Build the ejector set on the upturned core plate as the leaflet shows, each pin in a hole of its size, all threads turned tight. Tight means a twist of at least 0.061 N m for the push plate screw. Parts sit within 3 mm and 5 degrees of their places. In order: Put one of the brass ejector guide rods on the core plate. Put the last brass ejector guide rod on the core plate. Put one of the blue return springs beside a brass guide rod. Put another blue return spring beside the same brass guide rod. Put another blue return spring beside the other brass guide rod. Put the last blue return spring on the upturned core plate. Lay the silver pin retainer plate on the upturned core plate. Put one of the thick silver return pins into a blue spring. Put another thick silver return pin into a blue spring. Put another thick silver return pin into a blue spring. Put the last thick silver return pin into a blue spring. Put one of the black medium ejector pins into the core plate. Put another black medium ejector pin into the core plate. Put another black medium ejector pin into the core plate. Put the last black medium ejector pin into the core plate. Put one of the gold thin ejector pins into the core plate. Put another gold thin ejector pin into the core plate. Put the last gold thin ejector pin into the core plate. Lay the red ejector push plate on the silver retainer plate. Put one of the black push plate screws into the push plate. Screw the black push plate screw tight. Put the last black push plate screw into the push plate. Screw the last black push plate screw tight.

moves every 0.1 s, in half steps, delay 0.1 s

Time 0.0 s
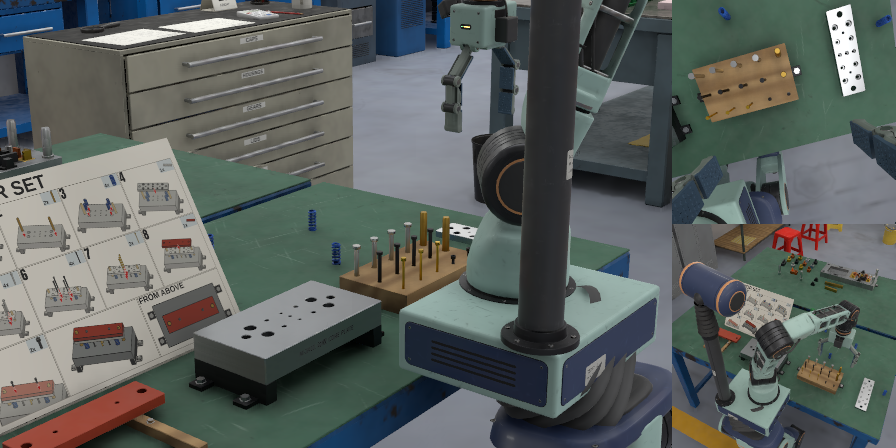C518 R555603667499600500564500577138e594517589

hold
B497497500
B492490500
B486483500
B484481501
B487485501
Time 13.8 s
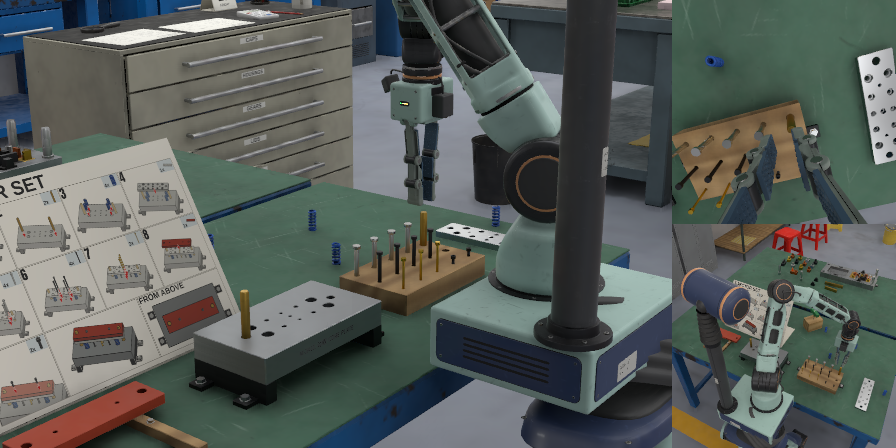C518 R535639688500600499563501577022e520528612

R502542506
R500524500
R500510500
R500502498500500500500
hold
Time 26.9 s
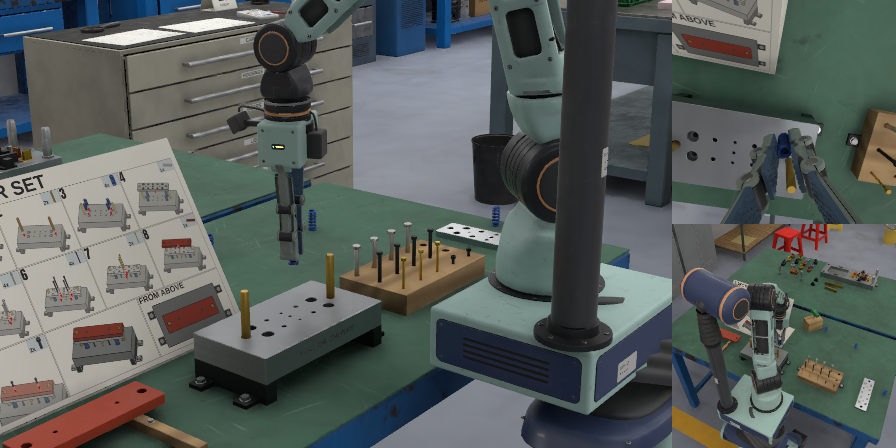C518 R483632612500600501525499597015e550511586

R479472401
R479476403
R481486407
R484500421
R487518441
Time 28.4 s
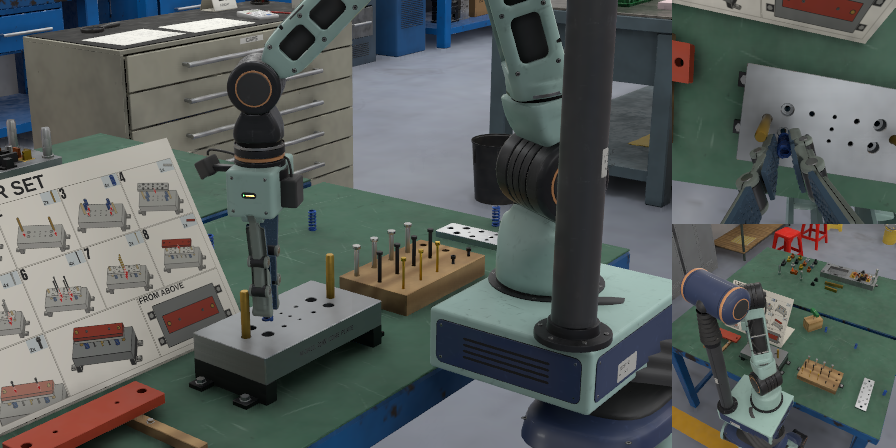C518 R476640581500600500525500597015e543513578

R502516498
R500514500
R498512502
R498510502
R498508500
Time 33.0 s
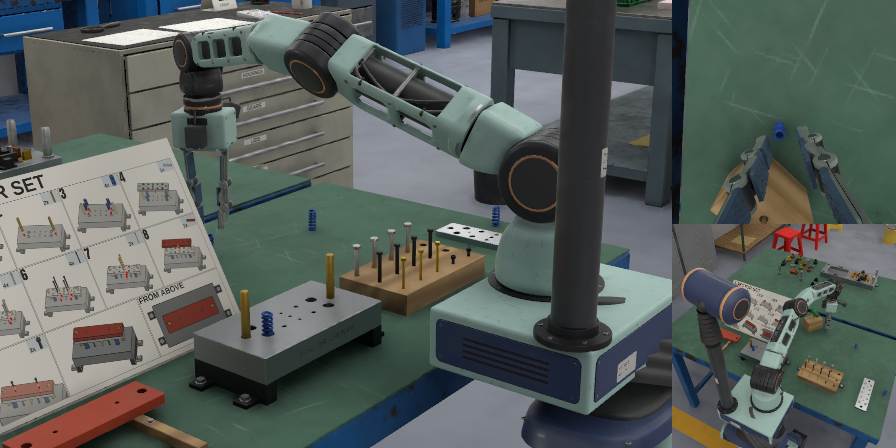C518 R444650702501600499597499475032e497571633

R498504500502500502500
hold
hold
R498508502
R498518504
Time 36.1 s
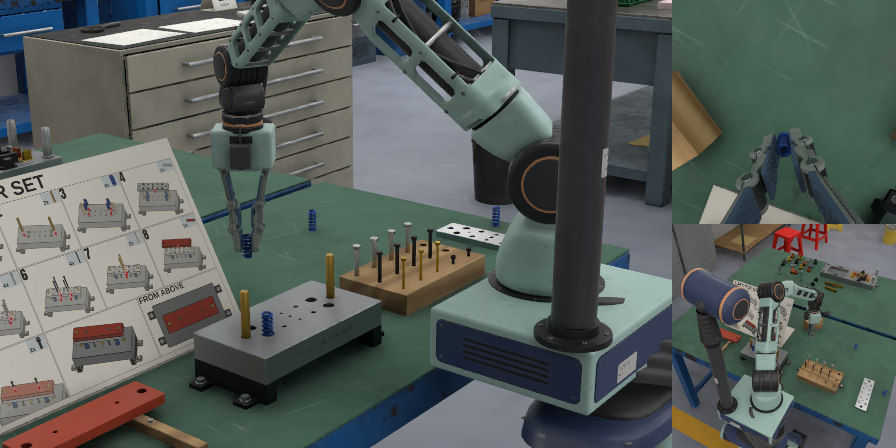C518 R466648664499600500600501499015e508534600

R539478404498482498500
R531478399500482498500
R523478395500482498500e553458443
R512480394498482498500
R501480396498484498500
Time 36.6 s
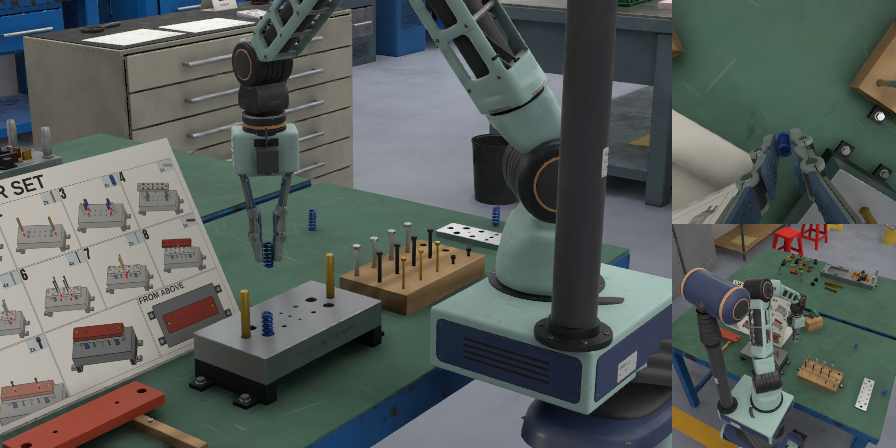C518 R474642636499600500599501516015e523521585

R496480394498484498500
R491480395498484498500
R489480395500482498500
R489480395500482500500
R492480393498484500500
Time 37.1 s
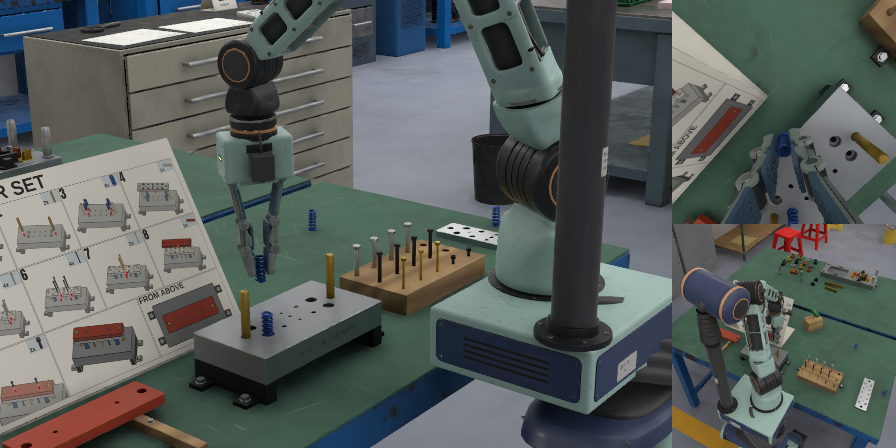C518 R472637607500600501595500532015e536515577

R491482397498484500500
R490492413498486500500
R494504432498490500500
R496518462498494500500
R499524484
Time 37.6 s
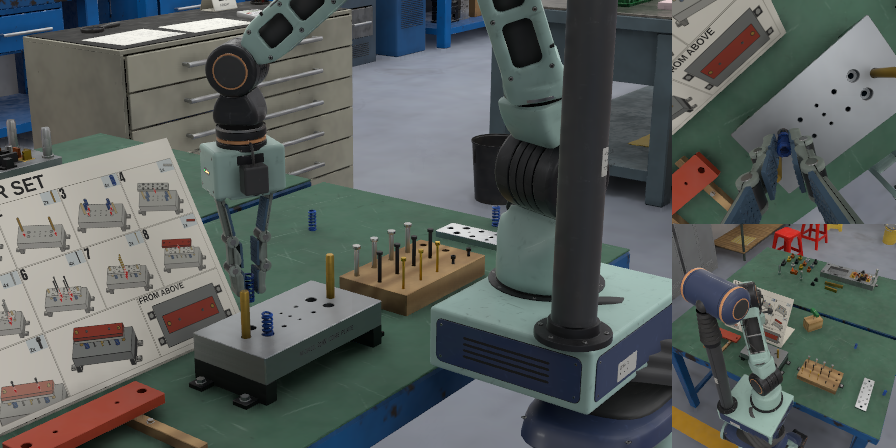C518 R470636586500600500590500543015e540515573

R500516498
R500506500
hold
hold
R502510496
R504518494
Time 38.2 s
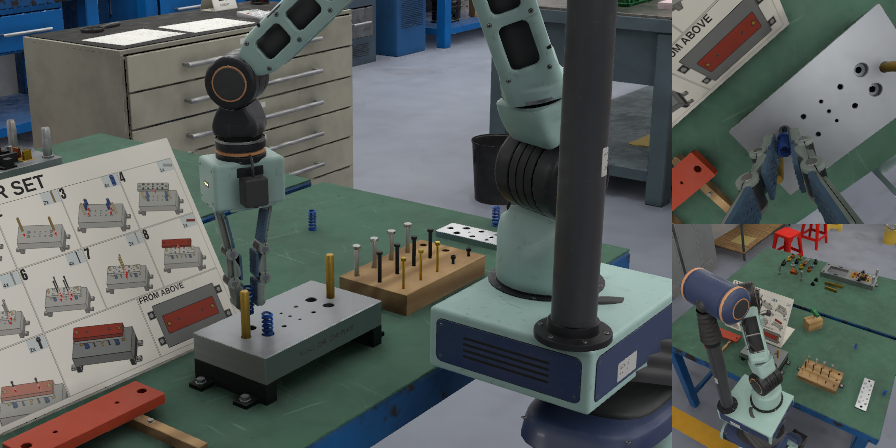C518 R470639586500600500590500543015e538515573

R502520498
R500514502
R498512504
R500510502
R500508502
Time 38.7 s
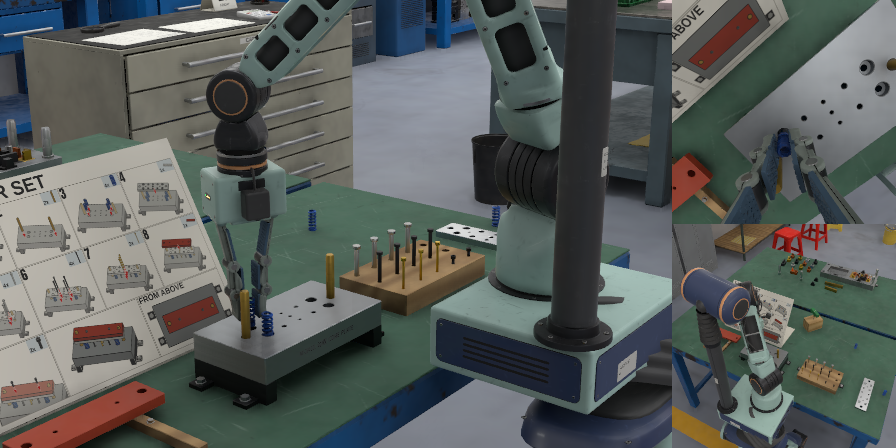C518 R470643586500600500590500543015e535517571

R500506500
R500506500
hold
hold
R500496500
R500486500
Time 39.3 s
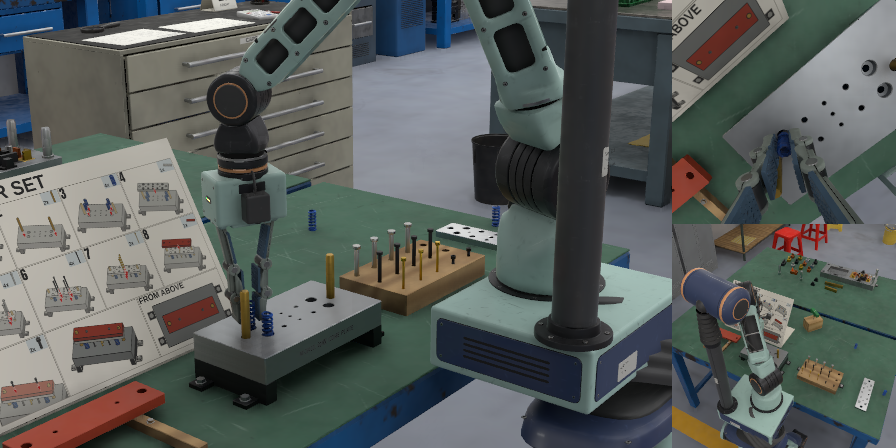C518 R470643586500600500590500543015e535517571

R500478500
R500478500
R500488500
R500496500
hold
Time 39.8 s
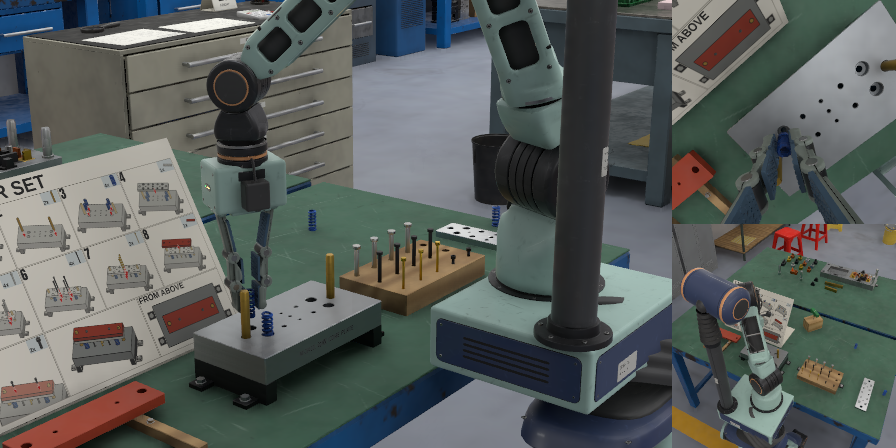C518 R470640586500600500590500543015e538515573

hold
R500504500
R500508500
R500514502
R500520502e487508487
R500520500
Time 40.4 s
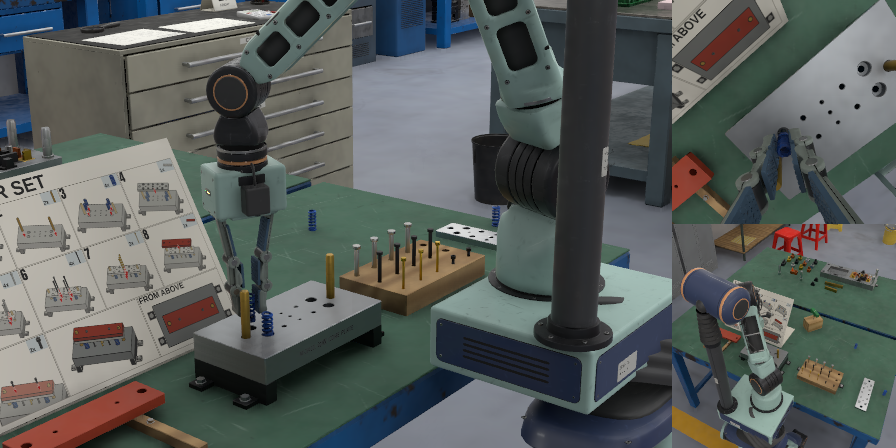C518 R470643586500600500590500543015e536516571

R500516498
R500510500
hold
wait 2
R500502500
R500504500500500500510
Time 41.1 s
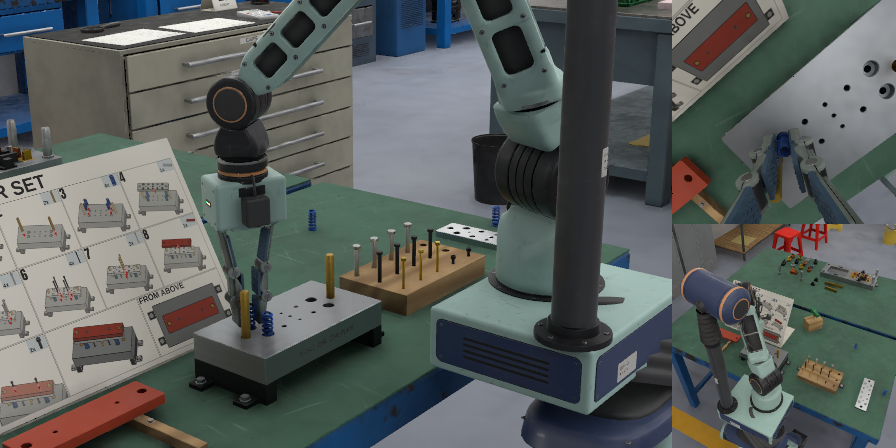C518 R470645586500600500590500543015e534517570

R500504500500500500508
hold
hold
R500496500
R500486500
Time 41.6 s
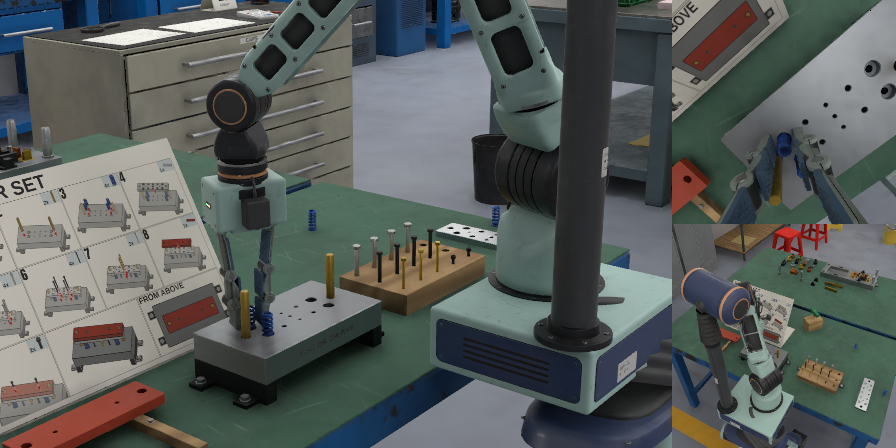C518 R470645586500600500590500543023e534517570

R500470500
R500446506500498500500
R501426518500496500500
R505432548500492500500
R510454577500488498500
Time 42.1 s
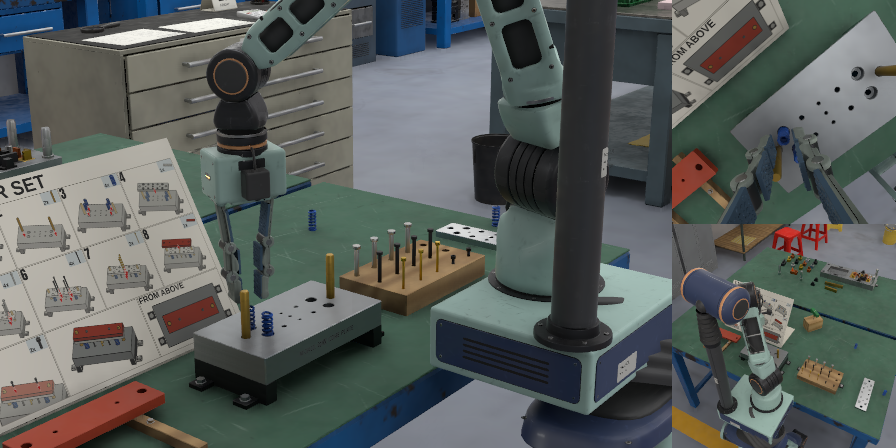C518 R471632589499600500589501545023e543513576

R511482599500484498500
R513504605500482498509
R512514607500482500500
R512514607500482500500
R512514607502482500500
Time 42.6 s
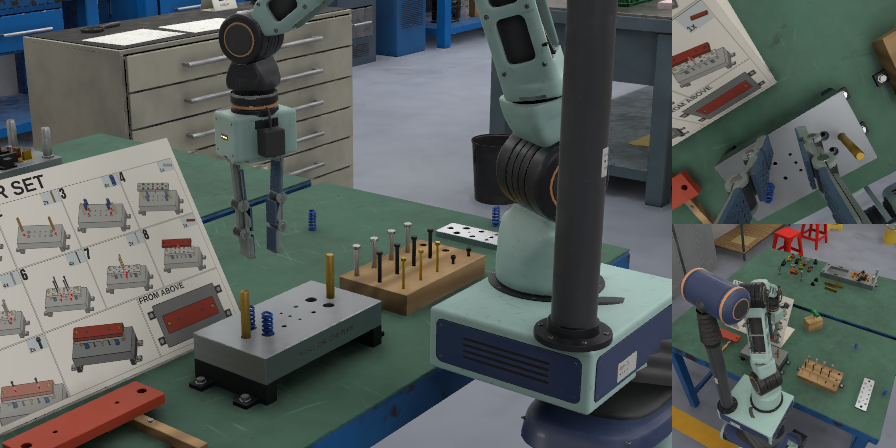C518 R474630616500600499581501558032e539514582

R513516605502482500500e457516520
R513514605502482500500
R512514607502482500500
R513514605500482500500
R513514605500482500500
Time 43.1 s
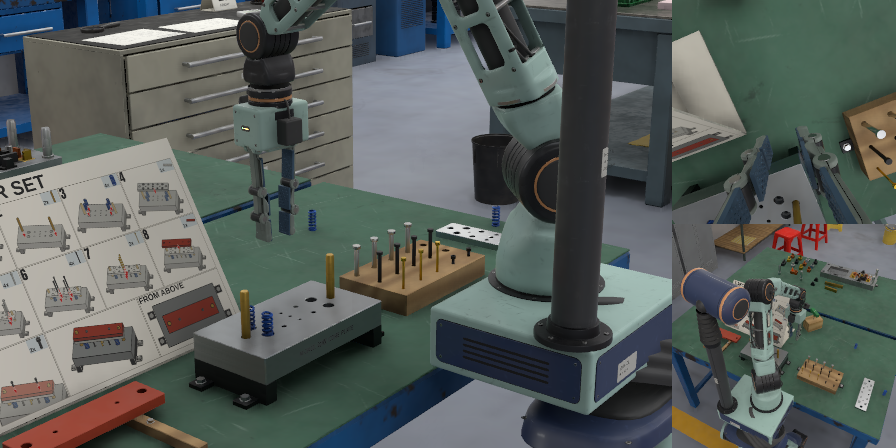C518 R477634645500600499570500571032e527520592

R513514605502482500500
R515514605502482500500
R512514607502482502500
R512514607502482502500e471538563
R513514603500484500500
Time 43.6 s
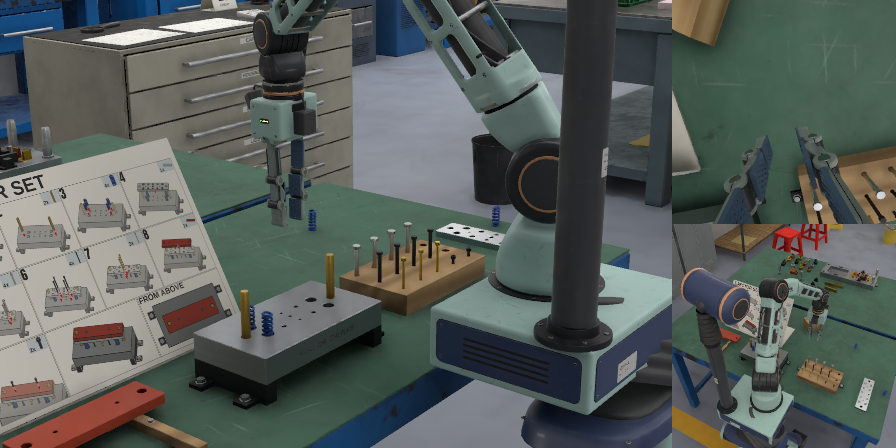C518 R481638674500600499557501582032e517529608

R513514605502482500500
R513516605502482502500
R513514605502482502500
R513514605502484502500
R512514607502484500500
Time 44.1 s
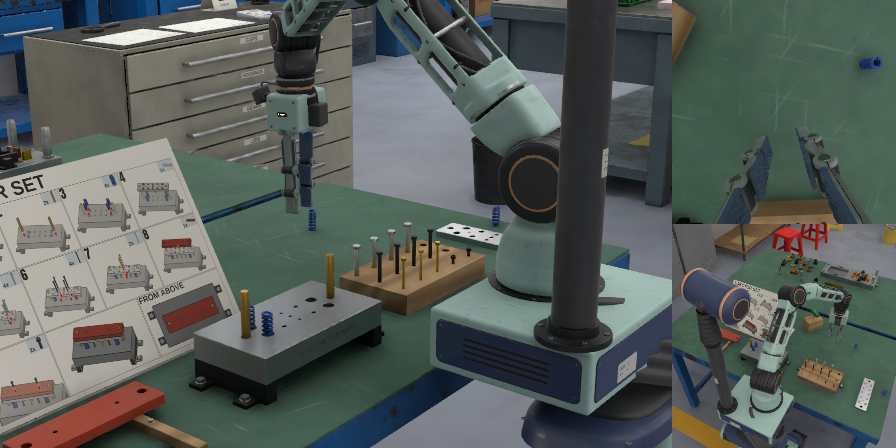C518 R484641703500600499542501591032e515542630

R512514607502482500500
R511516605502482502500
R511522595502484502500
R510530579502486502500
R505532548
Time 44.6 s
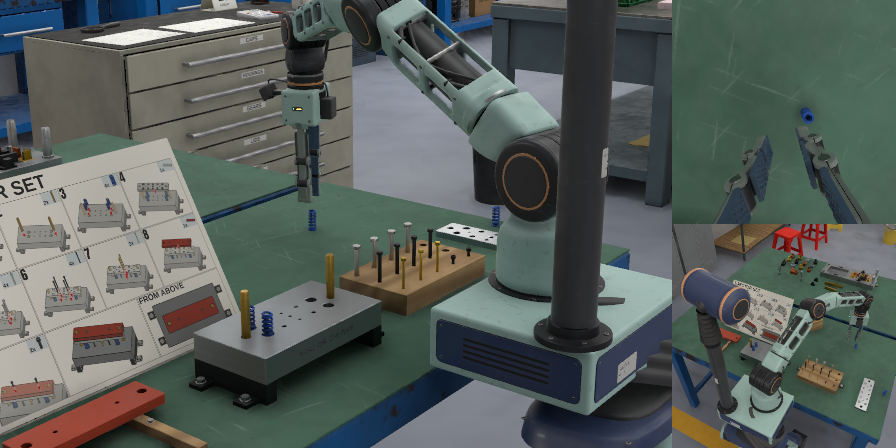C518 R487646730500600499527501596032e519564652

R501528520
R498516504502500500500
hold
hold
hold
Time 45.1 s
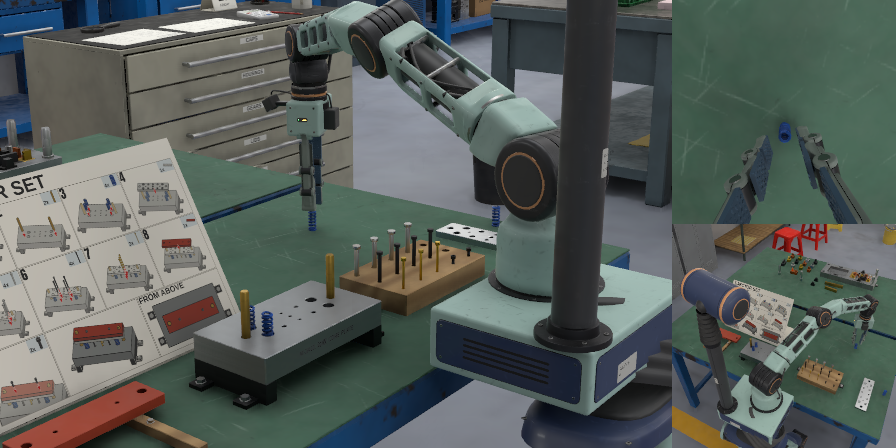C518 R488651735500600500525500597032e519568654

hold
hold
R498508502
R498516502
R498530502
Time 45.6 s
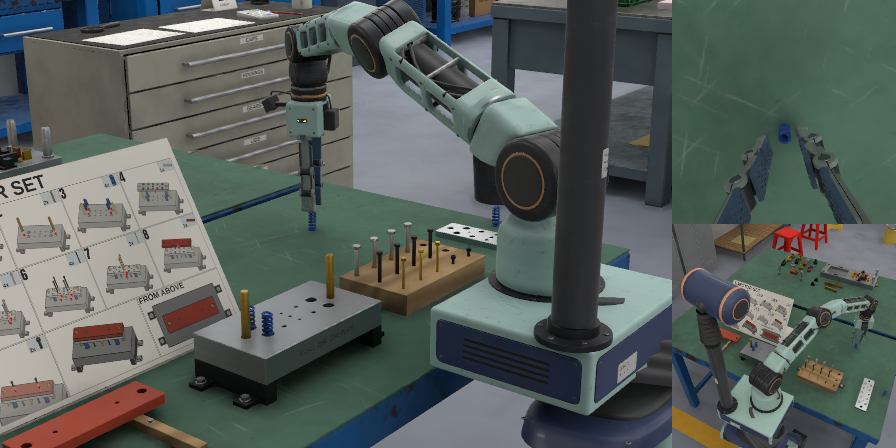C518 R487653735500600500525500597032e519569654

R500536502
R500532500
R500522500
hold
hold
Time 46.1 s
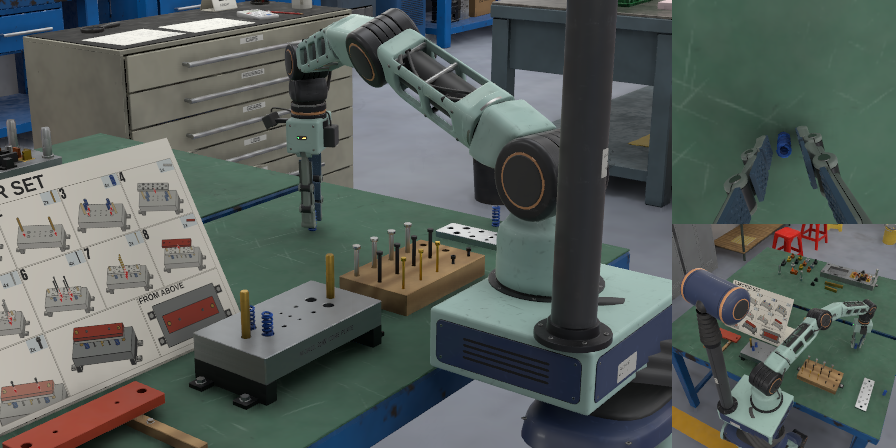C518 R487660735500600500525500597032e518572655

R500500500
hold
R498500500500500500468
hold
R500500500
hold
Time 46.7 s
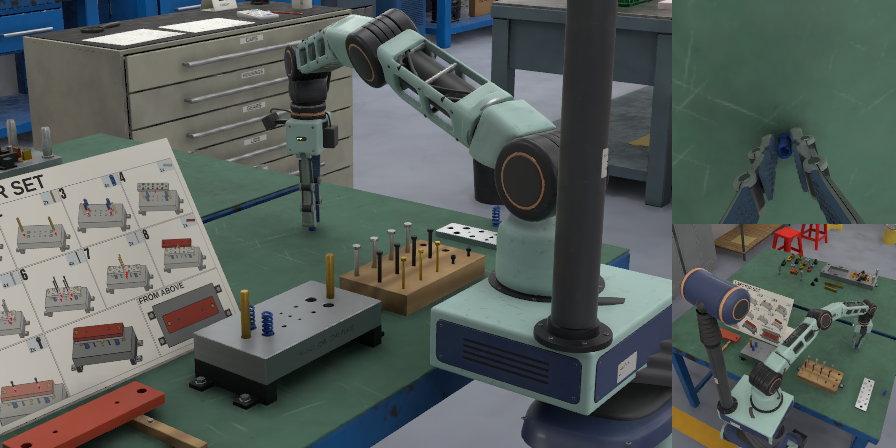C518 R487660735500600500525500597015e518572655

hold
hold
R500498500
R500488496
R501476488e491476484
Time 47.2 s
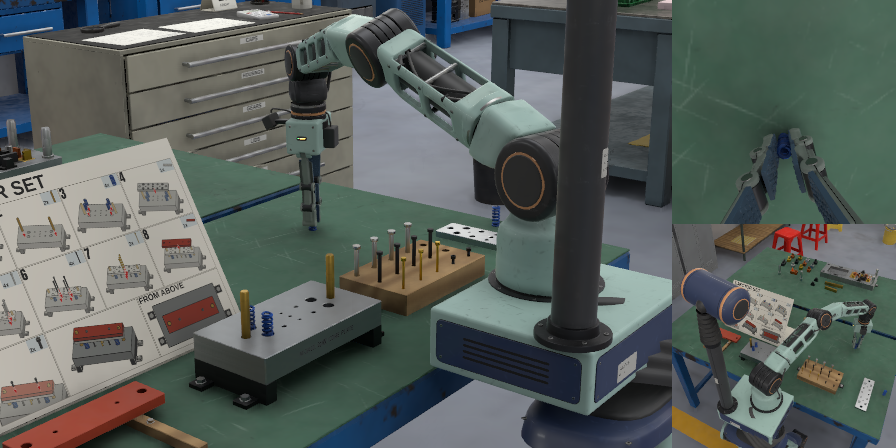C518 R487659735500600500525500597015e518571655

R500470456
R502474424
R503476402
R504478394
R504480394
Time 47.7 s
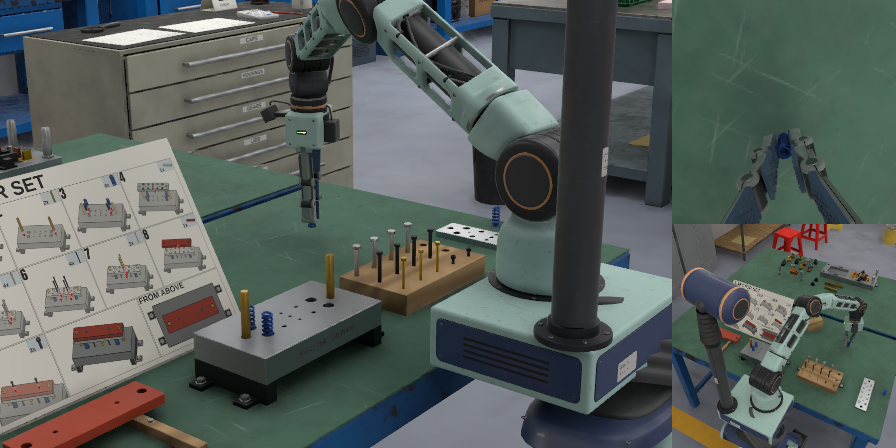C518 R488652715499600501525499597015e515549638

R504480390
R504480392
R502480394e512444425
R502478392e516448425
R502478392e526450427
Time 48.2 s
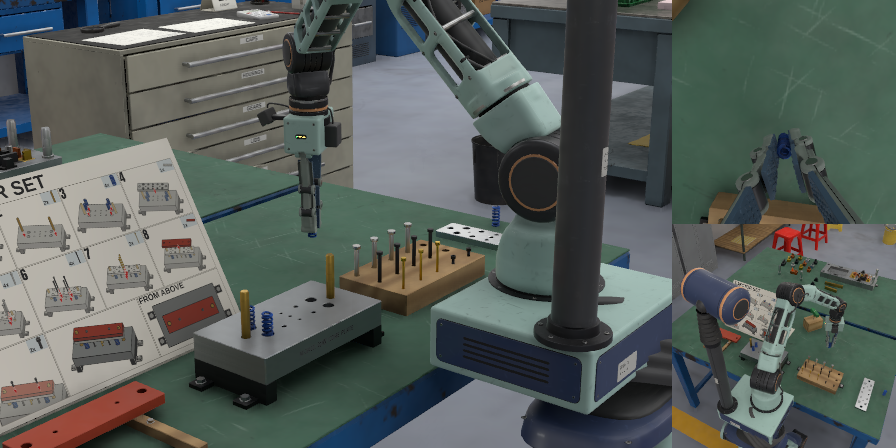C518 R488647685499600501525499597015e519531616

R504480394e532454432
R504480394
R502480392
R500480392
R502480394
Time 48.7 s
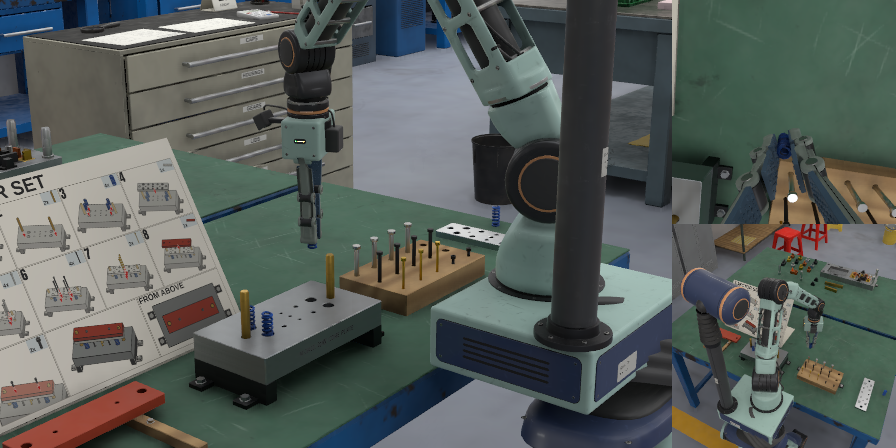C518 R489641655500600501525500597015e530519598

R502480392
R502480394
R502480392
R502480394
R501482398
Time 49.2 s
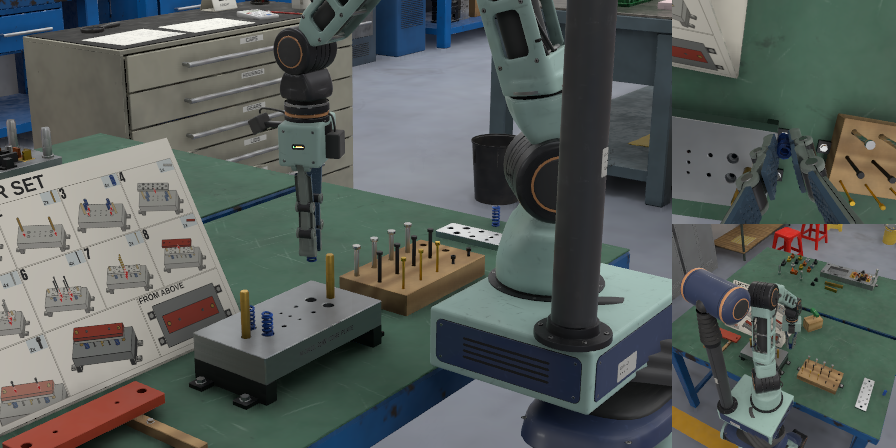C518 R490636626500600500525500597015e548512588

R503490410
R502504430
R500518460
R499524484
R500516496
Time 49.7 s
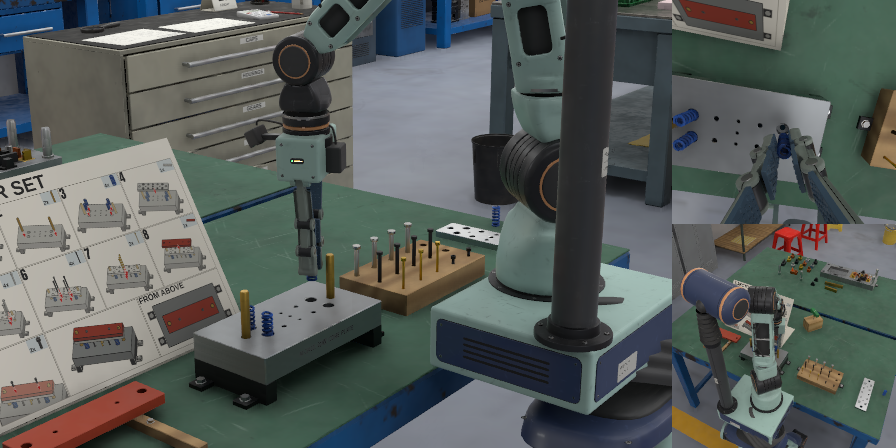C518 R490638610500600500525500597015e552511586

hold
hold
hold
R500510500
R500518500
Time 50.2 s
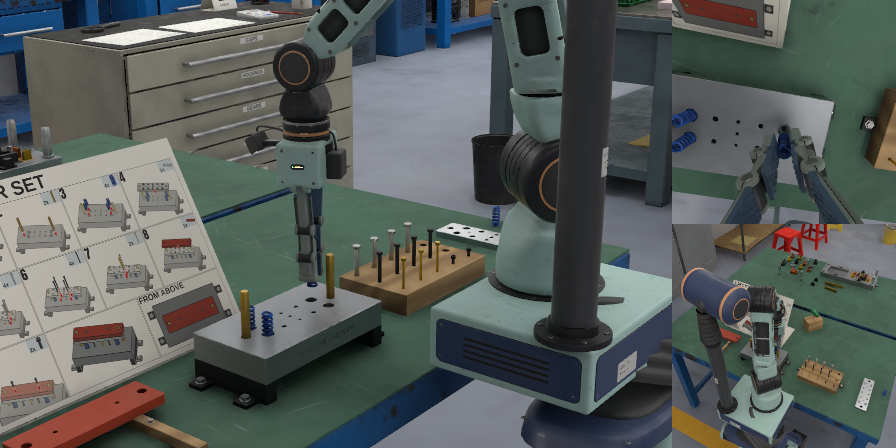C518 R490639610500600499525501597015e551511586

R498518502502500500500
R498514502
R498512502
R498510502
R498508500
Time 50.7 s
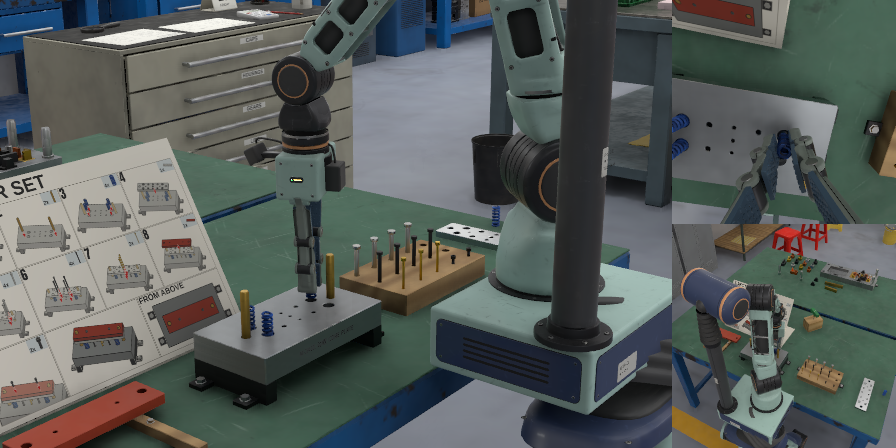C518 R490643610500600500525500597015e547512586

R500506500
R502504500
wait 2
R500500500
hold
R500502500
R500504500500500500510
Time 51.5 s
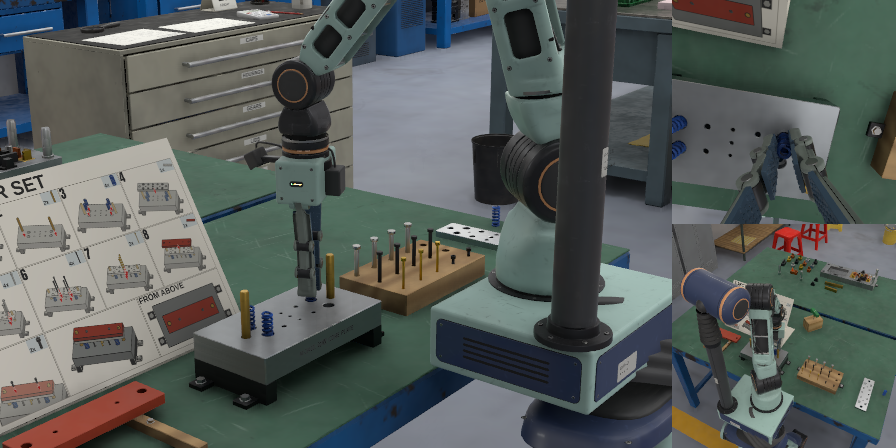C518 R490644610500600500525500597015e546512586

R500504500500500500508
hold
hold
hold
Re498500492
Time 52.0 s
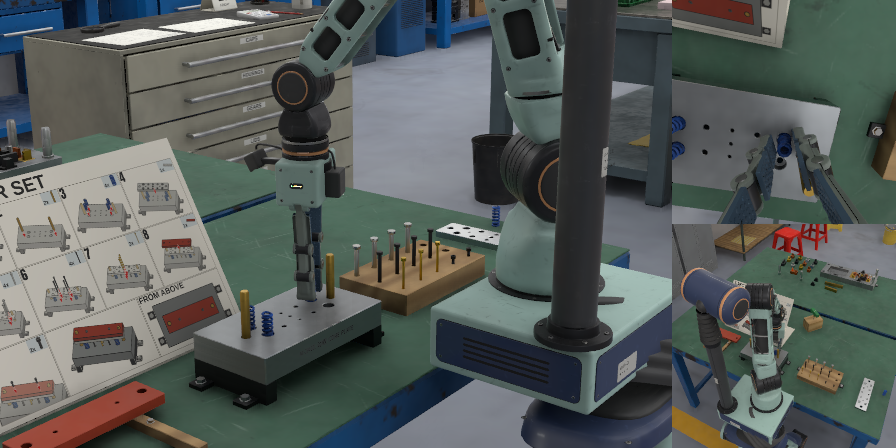C518 R490645610500600500525500597023e546512586

hold
Re497502490
R500494500
R500482500
R500462502
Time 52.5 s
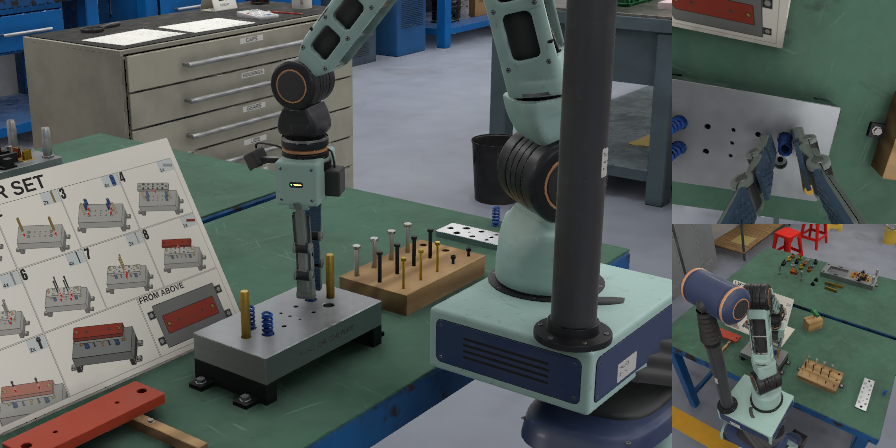C518 R490643610500600500525500597023e547512584

R500436500
R506418508
R515410523500504500500
R528428545500510500500
R545464568500514498500
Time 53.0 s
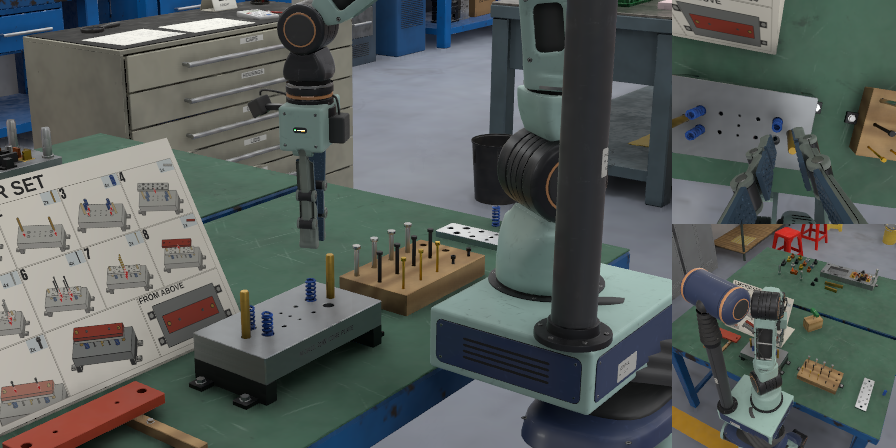C518 R493623615499600500529500596023e565510590

R556496583500516498509
R558512587500516498500
R558516587500518498500
R558518587500518498500
R556518587502516500500
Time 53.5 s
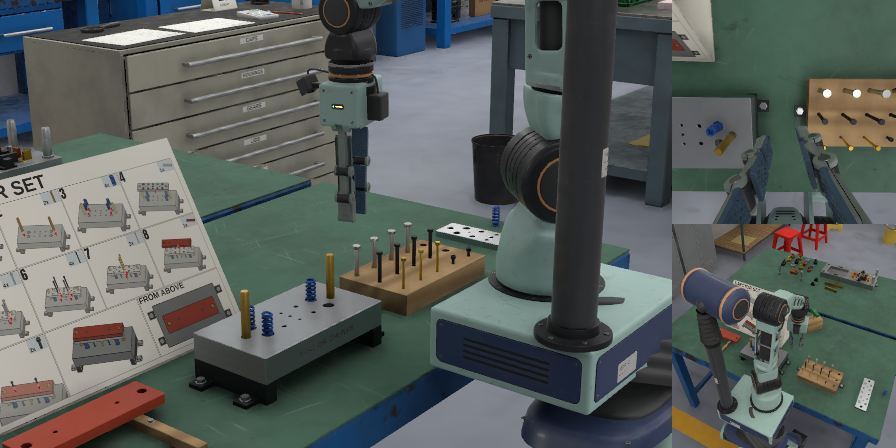C518 R508625639500600499544501590032e566510591

R556518587502516500500
R558518587502518498500
R558518587502518498500e427510510
R556518587502518500500
R556518587502518500500
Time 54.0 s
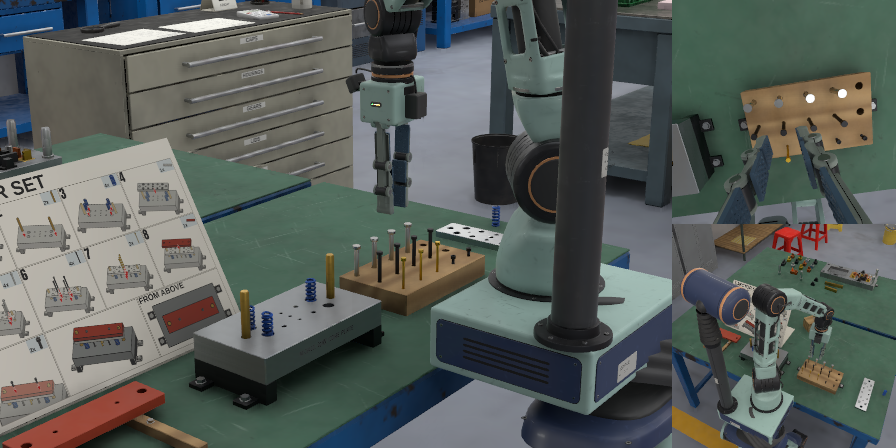C518 R524630662499600499558501582032e549512594

R559520589502518498500
R558518587502516498500
R556518587502516500500
R558518587502518500500
R558520587502518500500
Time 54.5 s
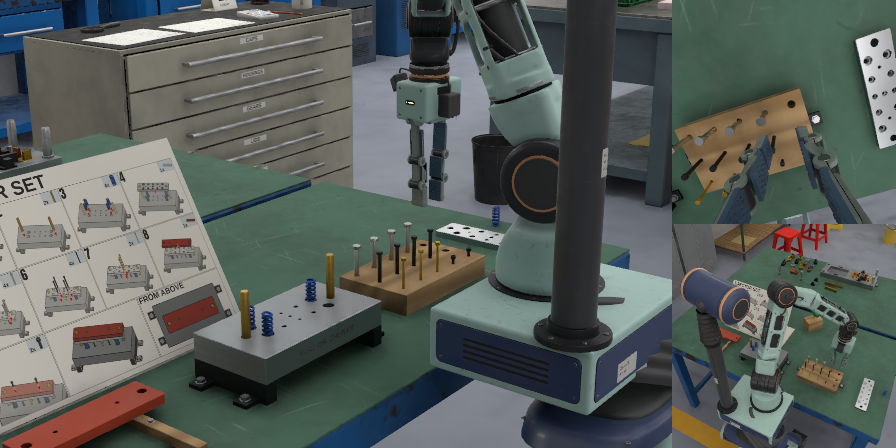C518 R538634684499600499569501572032e536518608

R556520587502516500500e476544579
R556518587502516498500
R556518585502518498500
R556518585502518500500
R558518587502518500500
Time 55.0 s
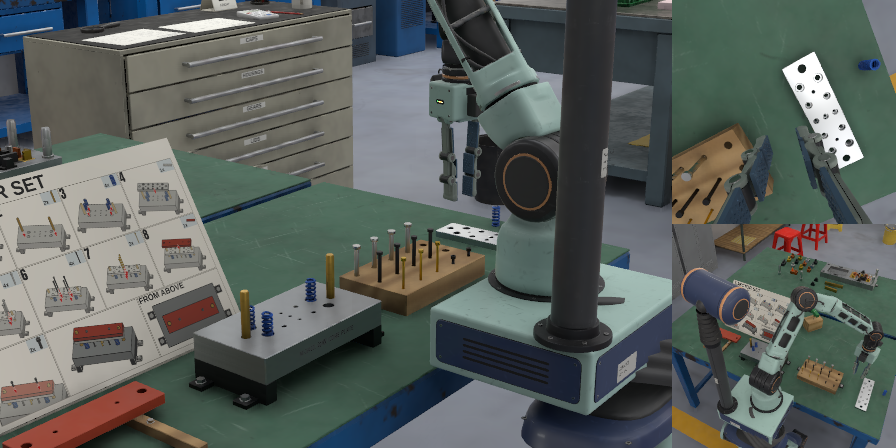C518 R554640708500600499580500560032e531531630

R557518589502518500500
R557518589502516500500e526562577
R554522583502516500500e528562570
R546530571502514500500e533558560
R535532554502512500500e528548544
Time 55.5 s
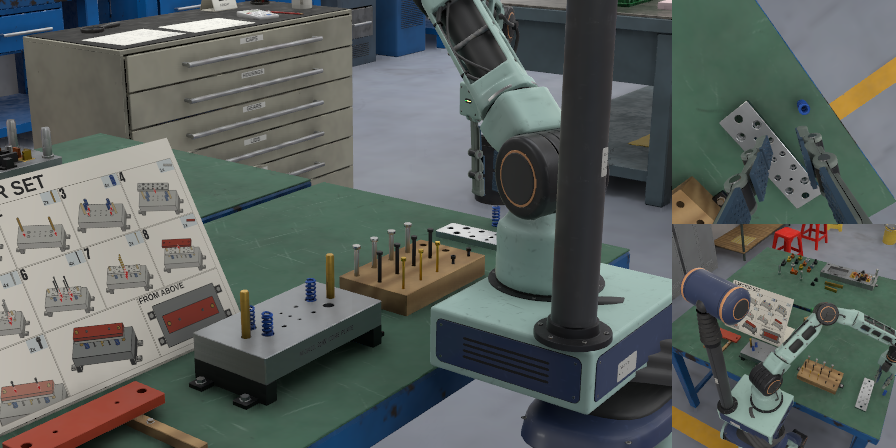C518 R570646733500600498589501546032e540551656

R517530529e513530523
R504522508
R500510500
hold
R498500500502500500500
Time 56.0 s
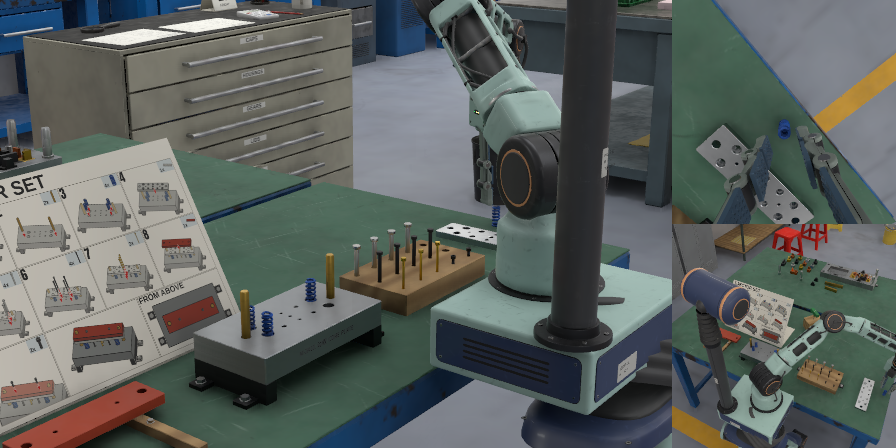C518 R572651737500600499590501543032e542555659

hold
hold
R500506504
R500516508
R500530506
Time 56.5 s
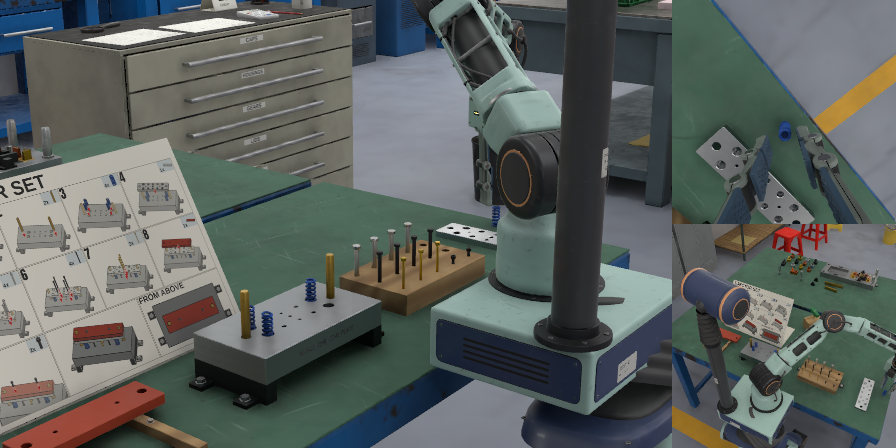C518 R572653738500600500590500543032e542556660

R500536502
R500532500
R500524500
hold
hold
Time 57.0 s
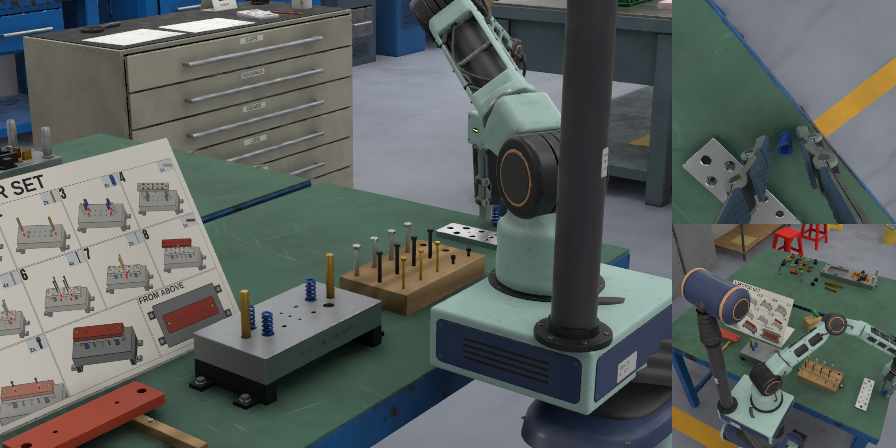C518 R572660738500600500590500543032e543559662

hold
hold
R500500500500500500468
hold
hold
hold
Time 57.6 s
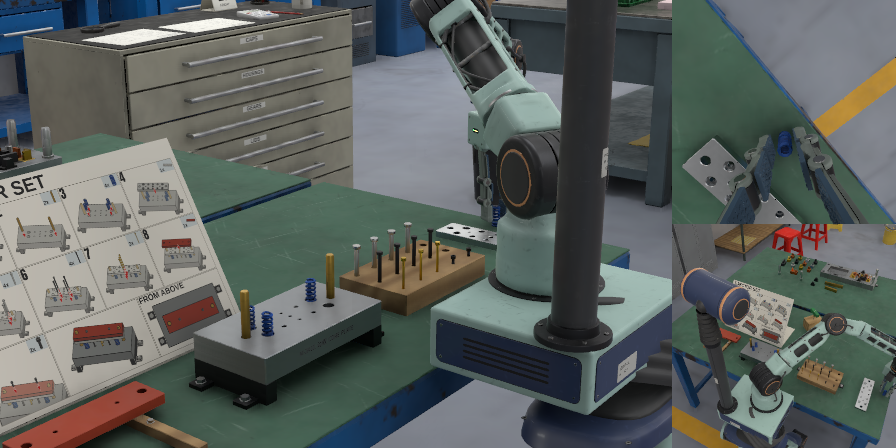C518 R572660738500600500590500543015e543559662

hold
hold
R500498500
R500488500
R498472496
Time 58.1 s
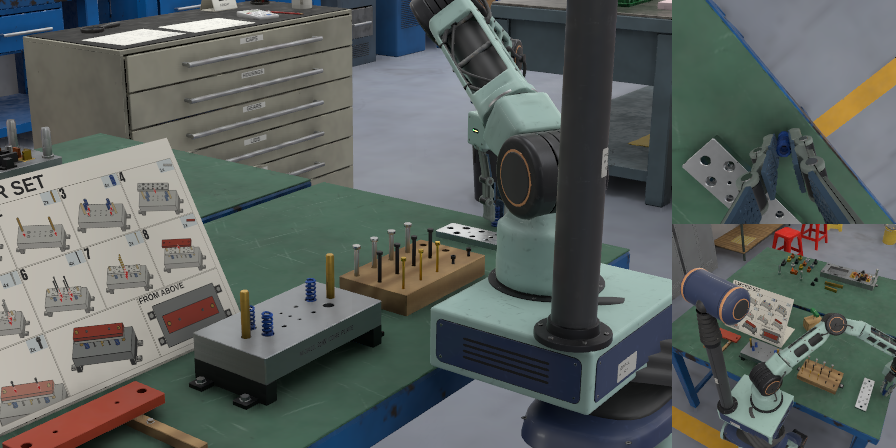C518 R572659738500600500590500543015e543559661

R489450481
R476438461
R461448436e459440442
R452466417
R447476411
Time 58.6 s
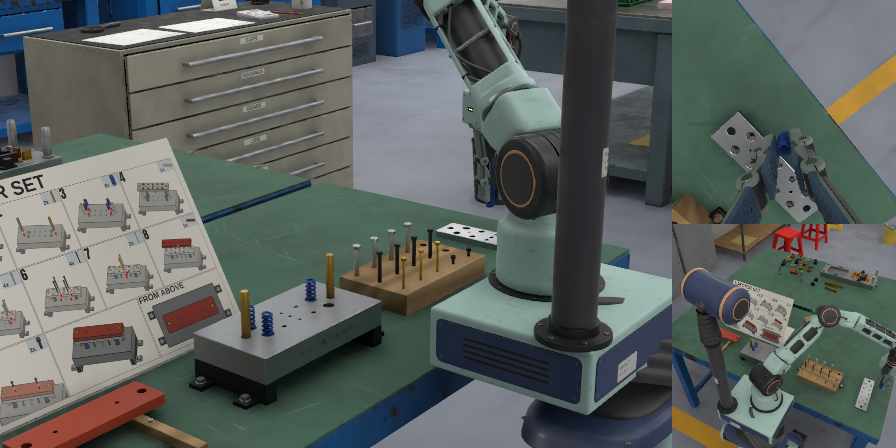C518 R566647727499600501590500543015e535544648

R447478407
R447478407
R447478407e476450415
R447478407
R445480407
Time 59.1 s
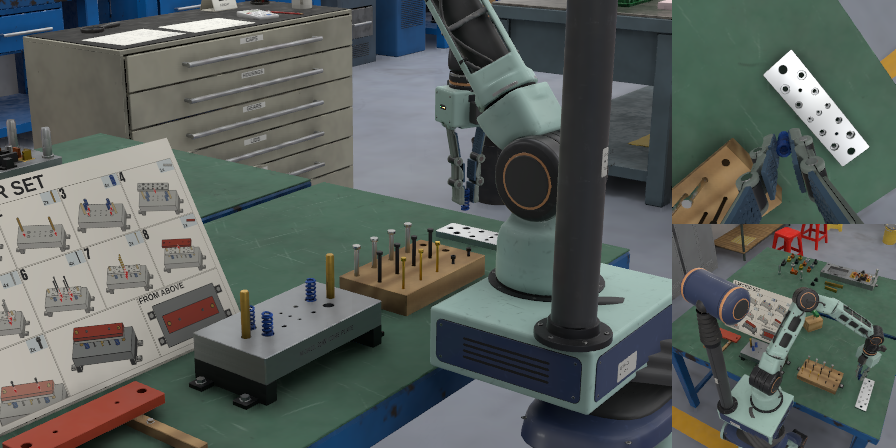C518 R552641702499600501590500543015e529529625

R447478409
R447478409e511460410
R447478409
R447478409498500498500
R449478411
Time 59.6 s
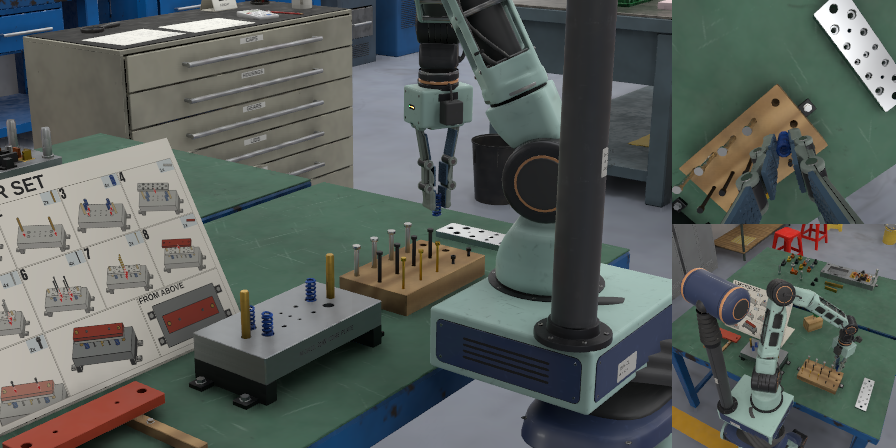C518 R537635676500600500590500543015e535517600

R449478411
R449480411e618466462
R447480407
R447478409e653488524
R447478409e613502528
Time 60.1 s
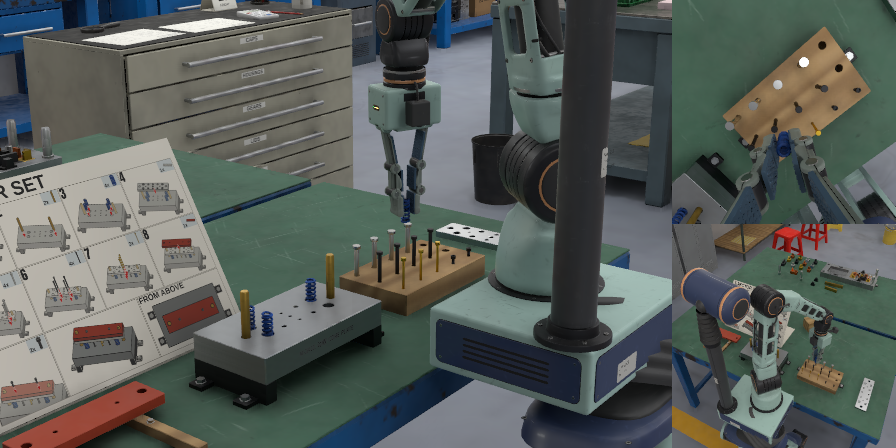C518 R523630651500600500590500543015e568510593

R447478409e569504514
R447478407
R445478407
R447480407498500502500
R449484409
